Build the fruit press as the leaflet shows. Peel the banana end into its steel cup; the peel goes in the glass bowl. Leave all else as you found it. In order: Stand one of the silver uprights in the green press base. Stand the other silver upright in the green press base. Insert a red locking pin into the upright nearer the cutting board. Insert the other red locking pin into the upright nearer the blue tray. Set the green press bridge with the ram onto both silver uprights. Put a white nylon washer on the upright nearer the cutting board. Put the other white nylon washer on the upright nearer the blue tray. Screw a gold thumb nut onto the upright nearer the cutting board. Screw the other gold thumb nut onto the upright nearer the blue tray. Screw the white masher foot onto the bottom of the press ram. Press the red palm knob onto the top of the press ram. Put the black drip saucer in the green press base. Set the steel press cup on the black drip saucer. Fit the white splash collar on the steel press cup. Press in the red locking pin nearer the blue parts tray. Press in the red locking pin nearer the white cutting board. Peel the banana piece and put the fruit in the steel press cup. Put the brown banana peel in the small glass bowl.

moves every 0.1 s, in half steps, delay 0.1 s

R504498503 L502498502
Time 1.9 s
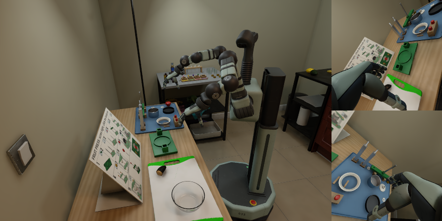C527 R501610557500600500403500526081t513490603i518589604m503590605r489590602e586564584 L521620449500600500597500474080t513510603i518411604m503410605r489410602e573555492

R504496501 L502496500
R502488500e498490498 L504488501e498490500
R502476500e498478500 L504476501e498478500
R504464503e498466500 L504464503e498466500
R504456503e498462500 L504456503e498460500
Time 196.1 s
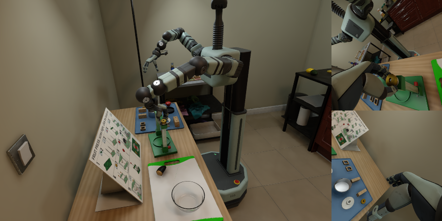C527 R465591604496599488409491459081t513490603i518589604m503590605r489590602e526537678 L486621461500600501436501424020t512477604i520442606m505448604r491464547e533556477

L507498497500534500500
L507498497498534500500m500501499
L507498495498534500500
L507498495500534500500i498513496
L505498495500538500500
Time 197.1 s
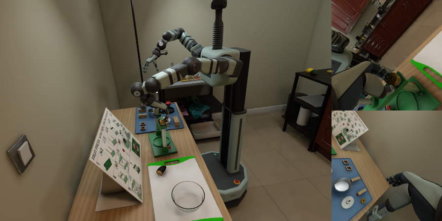C527 R465591605496599488409491459081t513490603i518589604m503590605r489590602e526537677 L486621462501600500407501463015t509474604i519443606m505449604r491464547e528559483

hold
Lt507489497
L504500501500500500500
hold
hold
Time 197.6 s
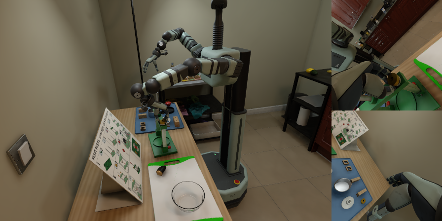C527 R465591605496599488409491459081t513490603i518589604m503590605r489590602e526537677 L486621463501600501407501464013t511474604i521444606m505453602r491464547e527559484

hold
hold
L504500499500500500500
Lt506489497i497513496
hold
hold
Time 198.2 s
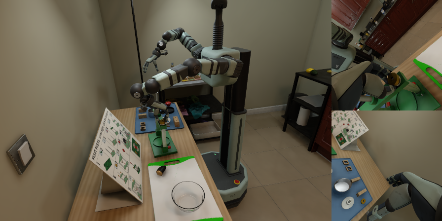C527 R465591604496599488409491459081t513490603i518589604m503590605r489590602e526537677 L486621463501600501406502466013t511474604i520444606m505453602r491464547e527559484

L504500499500500500500
hold
hold
hold
hold
L507500493500492502500t503494499i499507498
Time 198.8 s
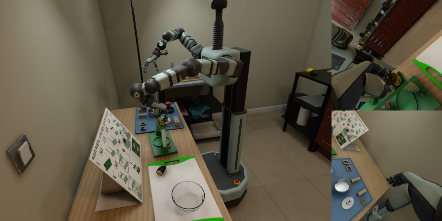C527 R465591604496599488409491459081t513490603i518589604m503590605r489590602e526537677 L486621463502600501406502467013t511474604i520444606m505453602r491464547e527560484

L510500489500488502500t500499500i500501500
L509500491500488502500t500501500i500499500m500499500
L509500493
L510500489500490500500t503500500i500499500m500498500
L512500488500484500500t503501500i500499500m500498500
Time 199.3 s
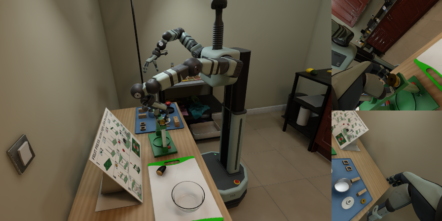C527 R465591605496599488409492459081t513490603i518589604m503590605r489590602e526537678 L486621461501600501409501459017t508477604i520442606m505452602r491464547e528559483

L512500488500472500500t504504500i500495500m500493501
L512500490500466502500t505508500i500492499m501485502r500501504
L509500491500474500500t505511500i500492500m501480502r500502505
Lt504510500i500496500m501482501r500502506
Lt501504500m500493501r500501504
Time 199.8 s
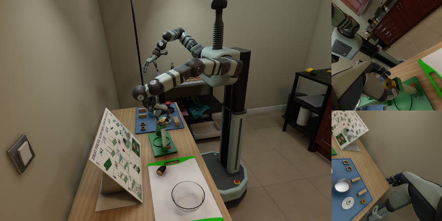C527 R465591604496599488409491459081t513490603i518589604m503590605r489590602e526537677 L488621459501600501418501443042t514488604i520434606m506432605r491466552e530559480

Lt499499500m500501501r500500503
Lm499505500
hold
L506498503m500502500
L508498503
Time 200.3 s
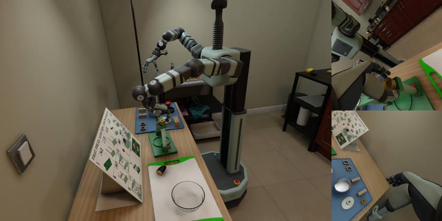C527 R465591604496599488409492459081t513490603i518589604m503590605r489590602e526537677 L487621460501600501418501443040t513487604i520434606m505434605r491466555e530559480

hold
hold
hold
L499500506500500502500t500497500i500503500m500503500
L494498511t500496500m500502500
L497498510500500502500t500499500i500502500
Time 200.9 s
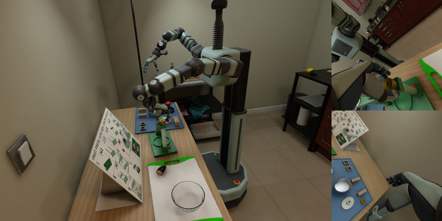C527 R465591604496599488409492459081t513490603i518589604m503590605r489590602e526537677 L487621461500600501418500443038t513486604i520435606m506436605r491466555e530558480

Lt500498500i500502500m500502500
Lt499500500i500501500m500501500
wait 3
L504498501
hold
hold
Lt500499500i500503500m500502500
Lt500496500i500506500m500505500
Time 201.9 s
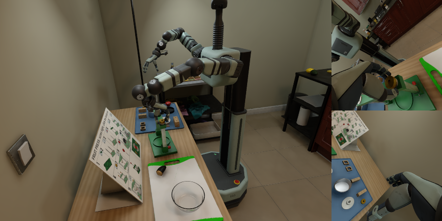C527 R465591604496599488409492459081t513490603i518589604m503590605r489590602e526537677 L486621461500600500418500443034t512484604i520438606m506438605r491466555e530558480

Li500506500
Lt500496500i500506500m500505500
Lt500496500m500505500
Lt500501500i500501499m500505500
Lt500499500i500503499m500501500
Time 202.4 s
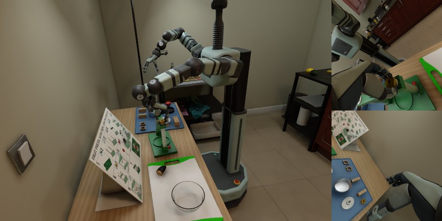C527 R465591604496599488409491459081t513490603i518589604m503590605r489590602e526537677 L486621461500600500418500443026t512482605i520443606m506445606r491466555e530558480

Lt501486497i499509498m500505498r500500499
Lt503474492i498514496m499510495r500500497
Lt503469489i498516495m499513494
hold
Lt504470488i497517494m500514494r500500498
Li497518494r500500498
Lt504469488r500500498
Lt504469487m499515493r500499498
Lt504468486i496519493r500499498
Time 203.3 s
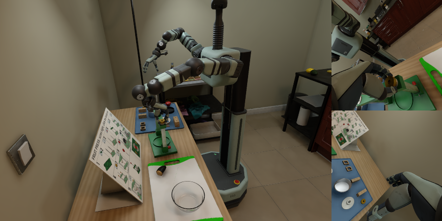C527 R465591604496599488409492459081t513490603i518589604m503590605r489590602e526537677 L486621461500600500418500443021t512479604i522445606m506446605r491466550e530558480

L504500501500508500500r500499498
L504498501500518500500
L504498501498522500500
L504500501498522502500r500499499
L504498501500522502500
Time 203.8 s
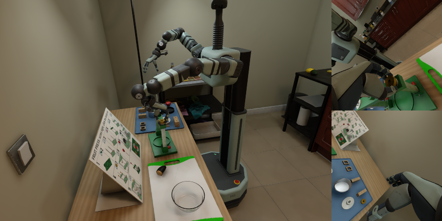C527 R465591604496599488409492459081t513490603i518589604m503590605r489590602e526537677 L486621461500600500411500455021t514479604i522445606m505446605r491465548e529558482

L506498501500522500500
L504500499500522500500
L504500499500522500500
L504498501500518500500
L504498499500512500500
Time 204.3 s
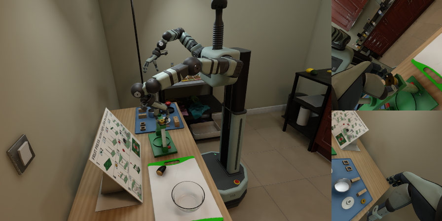C527 R465591604496599488409491459081t513490603i518589604m503590605r489590602e526537678 L486621462500600500404500472020t518479604i522445606m505447604r491464547e527558484

L504500499500508500500t497468486i496520492m500512494
L504500499500508500500
L504498499500508500500
L504498499500508500500t495468486m499512495
L504500499500508500500
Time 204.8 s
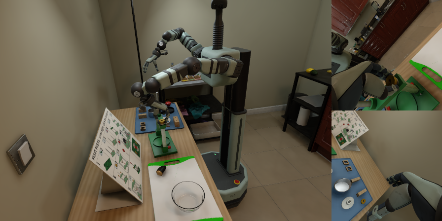C527 R465591604496599488409491459081t513490603i518589604m503590605r489590602e526537678 L486621462500600500403500478020t518479604i522445606m505447604r491464547e527558485

L504500499500508500500
L504498499500508500500
L504498501500510500500
L504500501500510500500
L504498501500508502500t495468486m501513494
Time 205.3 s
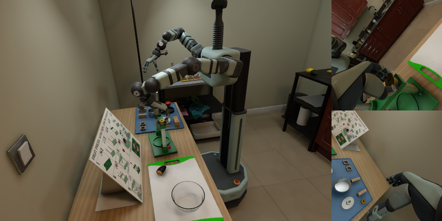C527 R465591604496599488409492459081t513490603i518589604m503590605r489590602e526537677 L486621461500600500401500484020t517479604i522445606m504447605r491464547e527558486

L504498501500508502500
L504500499500508500500
L504498499500510500500
L504498499500510500500t494468486m500512495
L504500499500510500500
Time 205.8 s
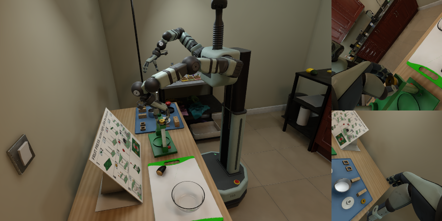C527 R465591604496599488409491459081t513490603i518589604m503590605r489590602e526537677 L486621461500600500400500491020t516479604i522445606m505447605r491464547e526557486

L504500499500508500500
L504498501500508500500
L504498501500510500500
L504500501500500500500t493468486
hold
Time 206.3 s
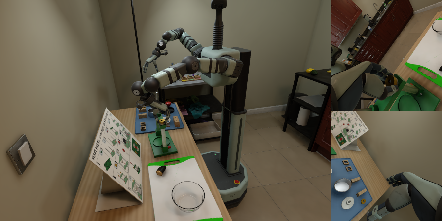C527 R465591604496599488409492459081t513490603i518589604m503590605r489590602e526537677 L486621461500600500400500495020t516479604i522445606m505447605r491464547e526557487

hold
hold
hold
hold
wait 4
Lt495480493i496512496m500508497
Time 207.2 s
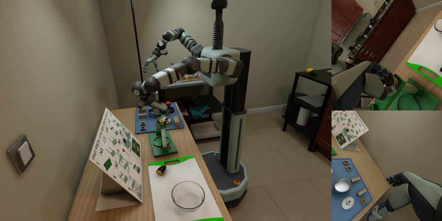C527 R465591604496599488409492459081t513490603i518589604m503590605r489590602e526537677 L486621461500600500400500493020t515479604i522445606m505446605r491464547e526557487

Lt499496499i499502499m500501499
Lt500501500i501500500m500499500
Li501500500
Lt499500500i500499500m500499500
Lt499500500m500499500
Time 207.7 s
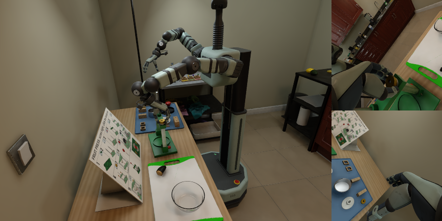C527 R465591604496599488409491459081t513490603i518589604m503590605r489590602e526537677 L486621462500600500400500494025t516482605i523443606m505445605r491464547e526557487

Lt499503500i500496500m500496500
Lt498506499i499491499m500491500r500501503
Lt498508500i498491500m501488500r500501504
Lt498504500i498494500m500493500r500501504
L504498501t499501500i499498500r500501505
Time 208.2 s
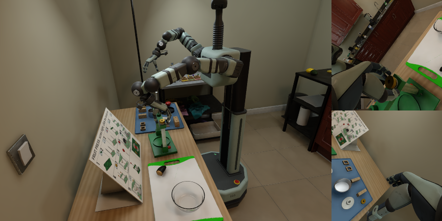C527 R465591604496599488409492459081t513490603i518589604m503590605r489590602e526537677 L486621461500600500400500494042t514489604i521434606m505434605r491465551e526557487

Lt499499500m500501500
Lr500501503
hold
L504492501t500499500
L504476501i499501500
L504456501
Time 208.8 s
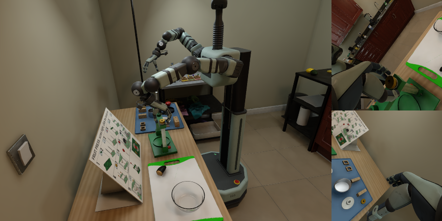C527 R465591604496599488409492459081t513490603i518589604m503590605r489590602e526537677 L486620461500600500400500494041t513488604i520434605m505434605r491466555e526556487

L506436501500496502500
L506420503499484504500
L503408509498464510500
L500402512498446514500
L500400514500438516500
